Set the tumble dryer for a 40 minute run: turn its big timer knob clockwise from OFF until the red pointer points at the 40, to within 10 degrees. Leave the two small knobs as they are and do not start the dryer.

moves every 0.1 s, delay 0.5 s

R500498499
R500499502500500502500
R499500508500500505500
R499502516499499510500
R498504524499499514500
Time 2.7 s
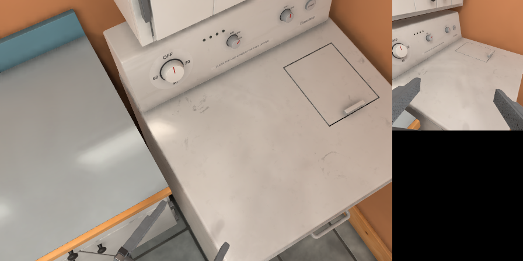C568 R504664268546544577584506446128

R498505529499499517500
R497506533499499518500
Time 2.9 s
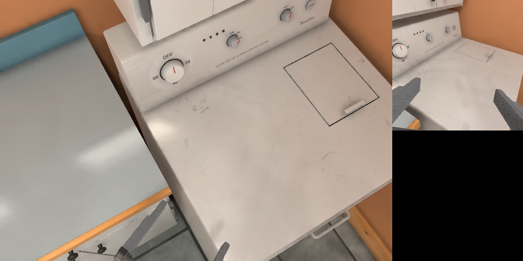C568 R504664268545545577584507446128

R498507535500499519500
R498507536500500519500
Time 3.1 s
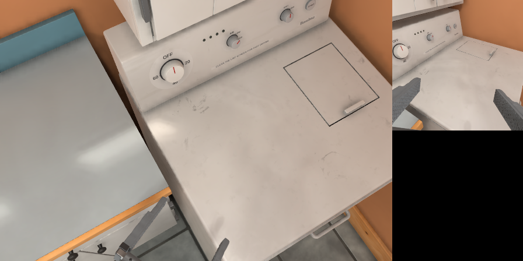C568 R503665271542548577584512446128

R497508536500500519500
R497509537501500519500
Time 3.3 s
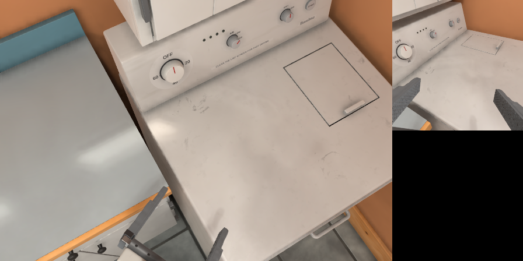C568 R503666278536553576582521446128

R498509538501500520500
R498509538502500520500
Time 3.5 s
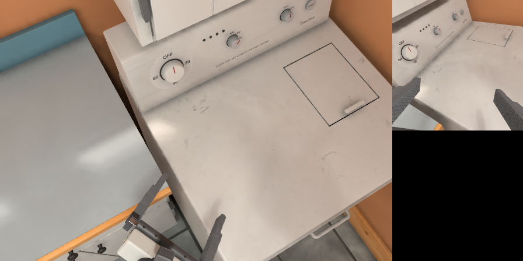C568 R502668285529558576579531446128

R497510538502500520500
R497510538502501519500
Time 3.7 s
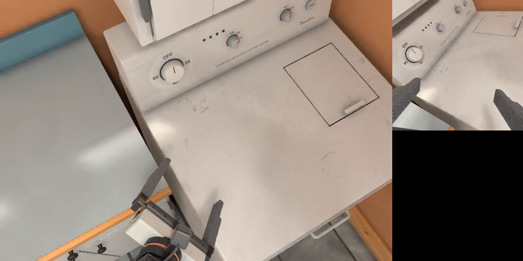C568 R502670292521562576574541446128

R498511538503501519500
R498512538503500519463
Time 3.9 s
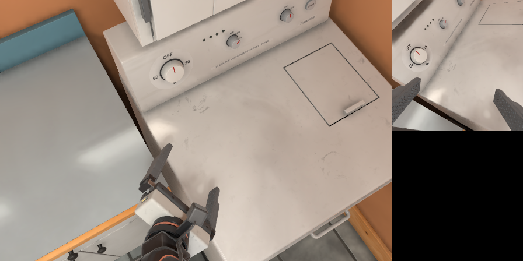C568 R501672300512564576567551446128

R498511536504500519500
R498511537504500519500
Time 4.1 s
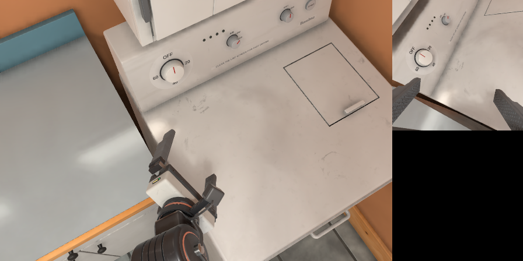C568 R500674308504564576559560446128

R498511535505500519500
R498511535505499519500
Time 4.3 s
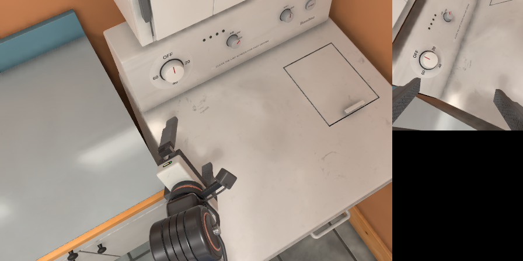C568 R500677316496564577550568447128

R498511533505499518500
R498511531504499517500
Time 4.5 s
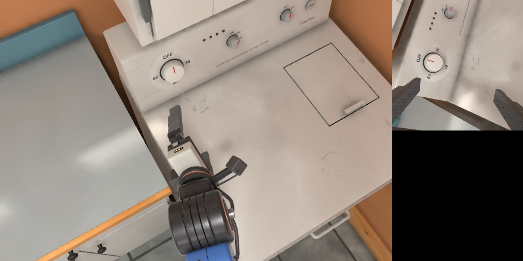C568 R499679322489562578543574448128

R498510527504499516500
R498509525504498515500
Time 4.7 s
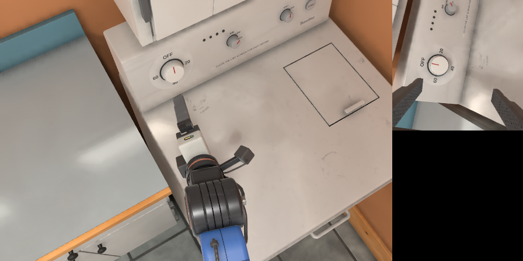C568 R499681330481557580532580450105

R499508522504498514500
R499507520504499513500
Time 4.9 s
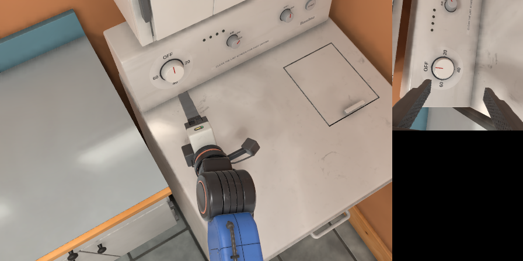C568 R498685339471550582519586453091

R498505516503499511500
R498504513503499509500
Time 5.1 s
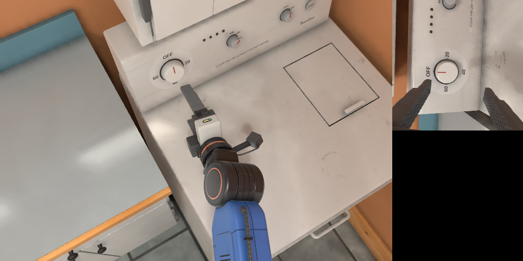C568 R498687345465545582510589456091

R499502510502499506500
R499500506502499504500
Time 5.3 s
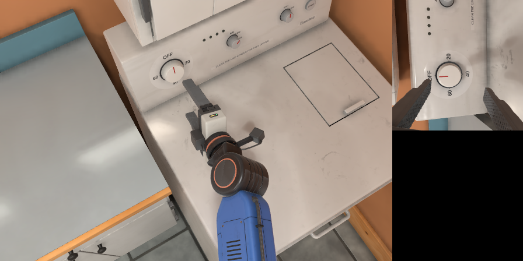C568 R498689350460539583501591458091

R499499503
hold
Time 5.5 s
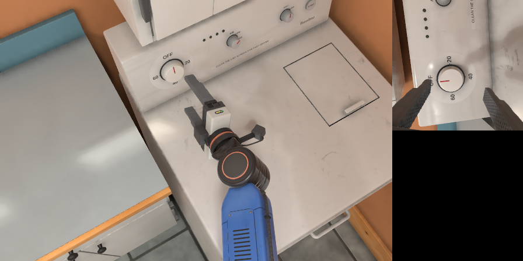C568 R497691354456534583494591460091

R500498499500500501500
hold
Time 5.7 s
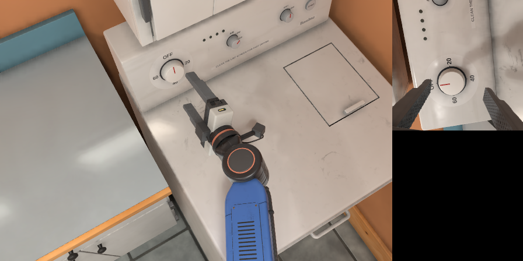C568 R497692356455531584490592461091

hold
hold
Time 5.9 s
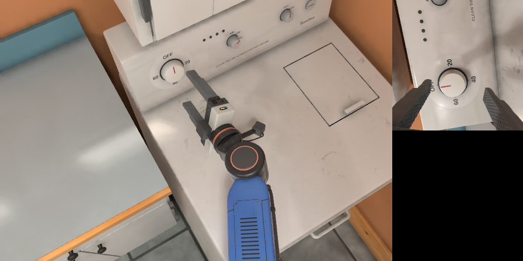C568 R497692358453529584489592462091

hold
R499497498
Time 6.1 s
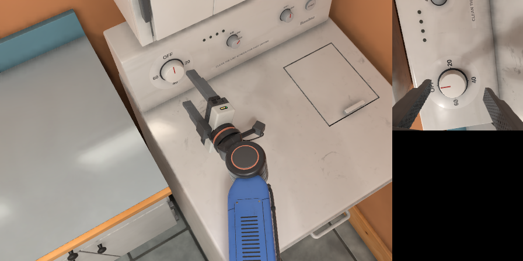C568 R497692358453529584488592462091

R499496497
R499496497
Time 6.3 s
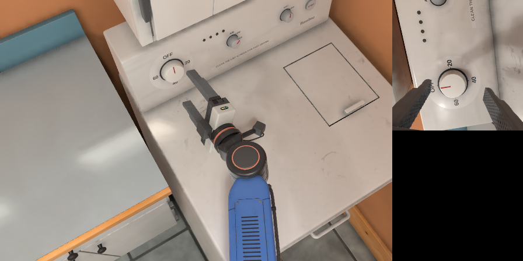C568 R497692358453528584488592462091

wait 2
R493498506501500500500
R486499515
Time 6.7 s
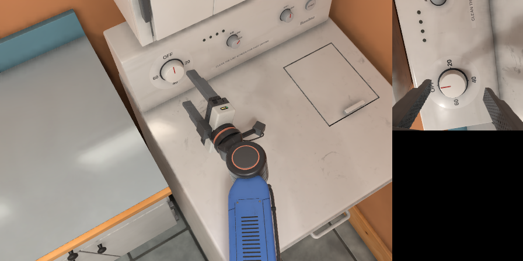C568 R497692358453528584488592462091

R480501522502499501500
R480501523
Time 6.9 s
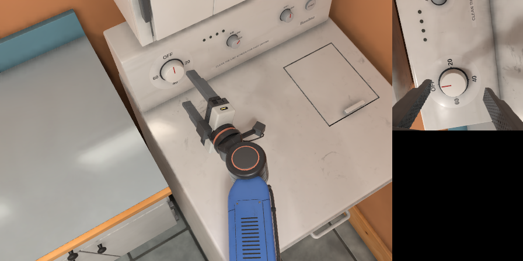C568 R497692357453528584488592462091

R482503521
R486502518501499500500
